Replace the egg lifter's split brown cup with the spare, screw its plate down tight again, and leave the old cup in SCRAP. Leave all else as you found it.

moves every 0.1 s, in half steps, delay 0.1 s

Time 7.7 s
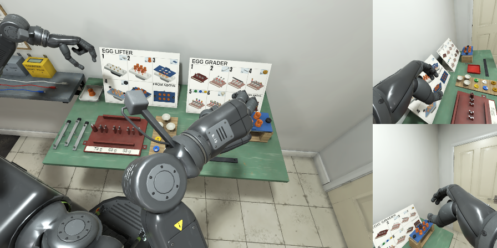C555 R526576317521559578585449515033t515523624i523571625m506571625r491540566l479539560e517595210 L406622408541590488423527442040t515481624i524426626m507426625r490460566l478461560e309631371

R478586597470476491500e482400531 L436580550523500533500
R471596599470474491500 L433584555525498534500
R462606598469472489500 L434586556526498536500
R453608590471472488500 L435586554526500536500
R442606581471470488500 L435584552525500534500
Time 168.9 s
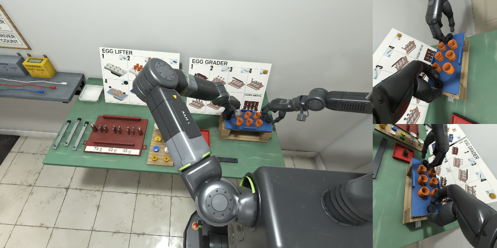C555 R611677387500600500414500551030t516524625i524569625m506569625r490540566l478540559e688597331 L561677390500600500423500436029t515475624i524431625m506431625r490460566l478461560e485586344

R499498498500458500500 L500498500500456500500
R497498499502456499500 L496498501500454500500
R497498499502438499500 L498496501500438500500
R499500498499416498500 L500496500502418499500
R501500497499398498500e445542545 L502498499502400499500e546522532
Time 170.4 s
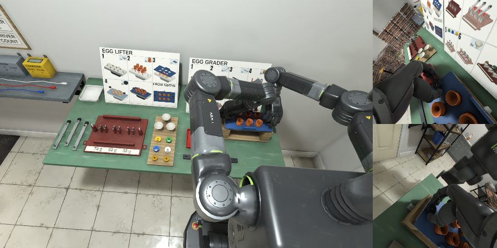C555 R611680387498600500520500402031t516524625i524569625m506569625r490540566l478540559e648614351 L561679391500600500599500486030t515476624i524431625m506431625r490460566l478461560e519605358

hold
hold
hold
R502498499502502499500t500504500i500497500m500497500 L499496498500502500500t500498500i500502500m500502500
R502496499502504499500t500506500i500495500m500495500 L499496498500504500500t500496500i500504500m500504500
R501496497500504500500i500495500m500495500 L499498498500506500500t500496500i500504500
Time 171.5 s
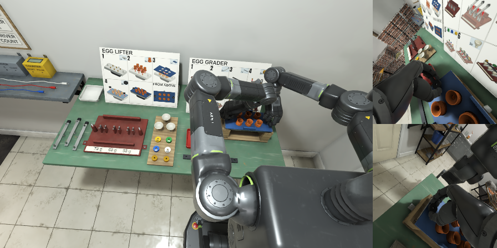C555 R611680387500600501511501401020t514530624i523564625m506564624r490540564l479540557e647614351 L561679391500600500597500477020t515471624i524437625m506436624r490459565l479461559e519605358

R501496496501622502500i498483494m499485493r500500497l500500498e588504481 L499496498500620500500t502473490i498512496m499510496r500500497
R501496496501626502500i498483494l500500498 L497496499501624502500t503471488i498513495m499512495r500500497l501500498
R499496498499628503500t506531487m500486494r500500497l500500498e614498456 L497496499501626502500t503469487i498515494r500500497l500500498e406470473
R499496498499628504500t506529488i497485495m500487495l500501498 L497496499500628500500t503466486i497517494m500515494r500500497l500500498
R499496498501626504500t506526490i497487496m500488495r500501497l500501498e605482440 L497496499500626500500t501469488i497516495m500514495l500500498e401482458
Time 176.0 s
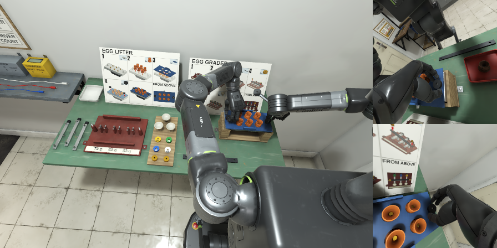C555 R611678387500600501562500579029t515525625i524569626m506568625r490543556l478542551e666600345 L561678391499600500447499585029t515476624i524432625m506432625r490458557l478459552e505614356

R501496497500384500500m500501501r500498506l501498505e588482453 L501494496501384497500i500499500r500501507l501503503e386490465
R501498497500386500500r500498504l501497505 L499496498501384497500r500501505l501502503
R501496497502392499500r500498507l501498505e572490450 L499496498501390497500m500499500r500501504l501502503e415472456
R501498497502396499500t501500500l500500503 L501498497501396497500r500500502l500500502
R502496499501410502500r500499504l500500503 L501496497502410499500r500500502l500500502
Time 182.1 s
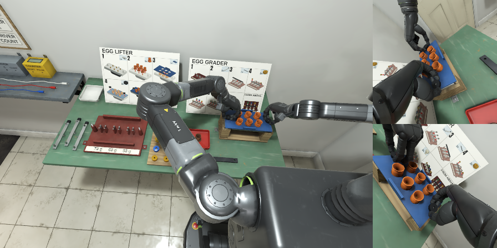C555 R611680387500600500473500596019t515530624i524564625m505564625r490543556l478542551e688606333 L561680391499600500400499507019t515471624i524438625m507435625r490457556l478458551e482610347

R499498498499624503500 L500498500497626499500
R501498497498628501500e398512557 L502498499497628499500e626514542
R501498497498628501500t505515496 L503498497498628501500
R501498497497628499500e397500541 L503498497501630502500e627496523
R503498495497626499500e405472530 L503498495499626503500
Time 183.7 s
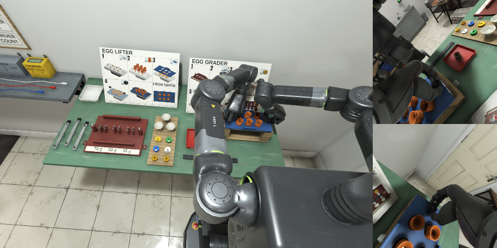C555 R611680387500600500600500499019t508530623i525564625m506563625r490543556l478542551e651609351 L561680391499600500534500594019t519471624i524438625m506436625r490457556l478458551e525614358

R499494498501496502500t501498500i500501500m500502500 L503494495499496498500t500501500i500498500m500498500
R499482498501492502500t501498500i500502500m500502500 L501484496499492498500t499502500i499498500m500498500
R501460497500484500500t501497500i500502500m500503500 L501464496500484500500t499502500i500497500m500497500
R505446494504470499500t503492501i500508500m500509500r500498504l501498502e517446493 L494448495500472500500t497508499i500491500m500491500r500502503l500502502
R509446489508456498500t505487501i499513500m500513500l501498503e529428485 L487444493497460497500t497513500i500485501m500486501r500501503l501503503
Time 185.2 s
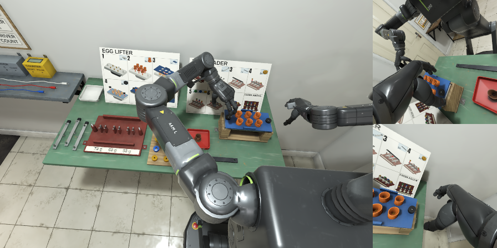C555 R624658379490596525521478595080t515500625i524594626m506594625r490541565l479539559e695590322 L548658385525597498422521560080t515500625i524406626m506406625r490459565l478461560e475610342

R530474482518426496500e597544375 L469472482489430485500r500501501e411496423
R530476482516426497500e579552379 L469474482489432485500e418498419
R531476484516432497500e560546391 L472474486491436486500e432498423
R526478490514444498500e535524420 L477478488494446489500
R520482491510454499500 L482484489495456491500
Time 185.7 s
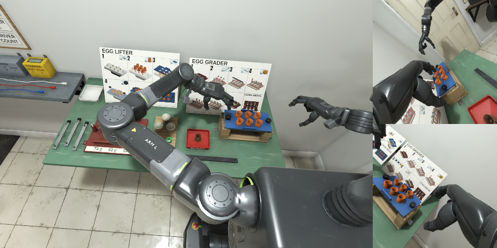C555 R630652375477593528463465586080t515500625i524594626m506594625r490541565l479539559e712599295 L541651382534594508406534507080t515500625i524406626m506406625r490460566l478461560e456609322

R517484493510458499500 L482484491495462491500
R513484496510466499500 L485486492496468493500
R511488496508472500500e502484485 L489490493496474495500
R510490497506476498500e501496491 L492492494496478495500
R512492498506478498500 L492492496496480495500
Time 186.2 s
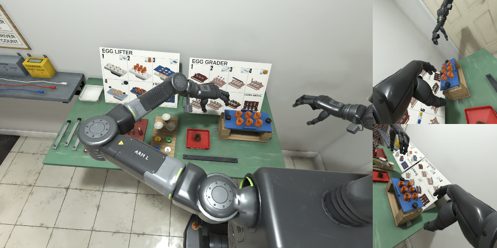C555 R633649374470592527442460571080t515500625i524594626m506594625r490541565l479539559e713596289 L538649380537592514410539482080t515500625i524406626m506406625r490460566l478461560e450609313

R510492497506478498500 L492490496496480495500
R509492495506476498500 L490490495497478497500
R510488493506472498500 L489490493497476497500
R510488493506470498500 L489490493496474495500
R507490496504480501500 L492492496499482496500
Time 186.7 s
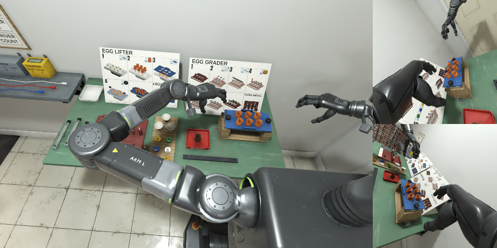C555 R635647373466591524428458555080t515500625i524594626m506594625r490541565l479539559e715602287 L536647379537591518417541463080t515500625i524406626m506406625r490460566l478461560e447609306

R501496497503492501500
hold
hold
hold
hold
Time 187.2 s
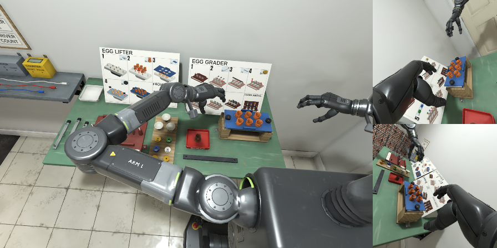C555 R636647373464590524425457549080t515500625i524594626m506594625r490541565l479539559e715604287 L535646379537591520419542458080t515500625i524406626m506406625r490460566l478461560e446608304

hold
hold
R500498500
hold
hold
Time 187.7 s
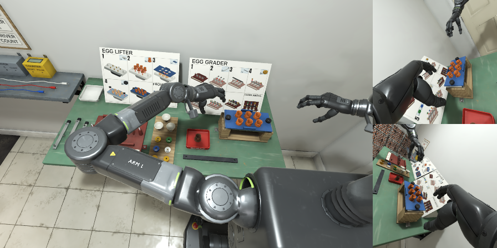C555 R636647373464590524424457549080t515500625i524594626m506594625r490541565l479539559e715604287 L535646379537591520419542458080t515500625i524406626m506406625r490460566l478461560e446608304

done
